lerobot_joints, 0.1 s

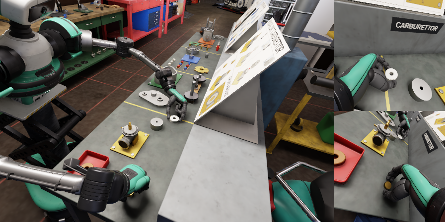R joints 99 47 -84 51 121 -80 -74, 638 -319 17, 0 -1 -100, 26 97 -1, 33, tips 15 23 124, 24 71 125, 7 71 125, -10 41 66, -21 39 60. L joints 91 38 -84 75 91 -31 46, 700 54 16, -1 -69 -72, -100 1 0, 24, tips 15 -19 124, 15 -72 125, 6 -44 65, -10 -42 58, -22 -41 53. Torso joints 165. Camera 762 -558 537, -13 77 -62, 97 24 9
{"right_j1.pos": 98.9, "right_j2.pos": 46.7, "right_j3.pos": -83.6, "right_j4.pos": 50.6, "right_j5.pos": 120.5, "right_j6.pos": -79.6, "right_j7.pos": -74.4, "right_grip.pos": 35, "right_thumb_x.pos": 14.8, "right_thumb_y.pos": 22.6, "right_thumb_z.pos": 124.4, "right_index_x.pos": 23.5, "right_index_y.pos": 70.8, "right_index_z.pos": 125.1, "right_middle_x.pos": 6.6, "right_middle_y.pos": 71.3, "right_middle_z.pos": 125.0, "right_ring_x.pos": -9.7, "right_ring_y.pos": 40.7, "right_ring_z.pos": 65.6, "right_little_x.pos": -20.9, "right_little_y.pos": 39.4, "right_little_z.pos": 59.6, "left_j1.pos": 90.8, "left_j2.pos": 37.7, "left_j3.pos": -84.1, "left_j4.pos": 75.1, "left_j5.pos": 90.8, "left_j6.pos": -31.4, "left_j7.pos": 46.0, "left_grip.pos": 25, "left_thumb_x.pos": 15.4, "left_thumb_y.pos": -18.9, "left_thumb_z.pos": 124.3, "left_index_x.pos": 14.8, "left_index_y.pos": -71.6, "left_index_z.pos": 125.5, "left_middle_x.pos": 6.4, "left_middle_y.pos": -44.4, "left_middle_z.pos": 65.0, "left_ring_x.pos": -10.3, "left_ring_y.pos": -41.7, "left_ring_z.pos": 58.1, "left_little_x.pos": -21.6, "left_little_y.pos": -40.6, "left_little_z.pos": 52.8, "t1.pos": 165.2}

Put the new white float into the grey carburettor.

{"right_j1.pos": 98.9, "right_j2.pos": 46.7, "right_j3.pos": -83.6, "right_j4.pos": 50.7, "right_j5.pos": 120.5, "right_j6.pos": -79.6, "right_j7.pos": -74.3, "right_grip.pos": 35, "right_thumb_x.pos": 15.0, "right_thumb_y.pos": 21.9, "right_thumb_z.pos": 124.4, "right_index_x.pos": 24.0, "right_index_y.pos": 71.0, "right_index_z.pos": 125.2, "right_middle_x.pos": 6.6, "right_middle_y.pos": 71.2, "right_middle_z.pos": 125.0, "right_ring_x.pos": -9.7, "right_ring_y.pos": 40.7, "right_ring_z.pos": 65.6, "right_little_x.pos": -21.0, "right_little_y.pos": 39.3, "right_little_z.pos": 59.3, "left_j1.pos": 93.5, "left_j2.pos": 38.5, "left_j3.pos": -83.2, "left_j4.pos": 76.9, "left_j5.pos": 89.7, "left_j6.pos": -34.2, "left_j7.pos": 49.1, "left_grip.pos": 9, "left_thumb_x.pos": 16.1, "left_thumb_y.pos": -24.9, "left_thumb_z.pos": 123.5, "left_index_x.pos": 16.1, "left_index_y.pos": -66.0, "left_index_z.pos": 124.6, "left_middle_x.pos": 6.4, "left_middle_y.pos": -44.4, "left_middle_z.pos": 64.9, "left_ring_x.pos": -10.5, "left_ring_y.pos": -41.9, "left_ring_z.pos": 57.9, "left_little_x.pos": -21.1, "left_little_y.pos": -40.6, "left_little_z.pos": 52.7, "t1.pos": 165.2}
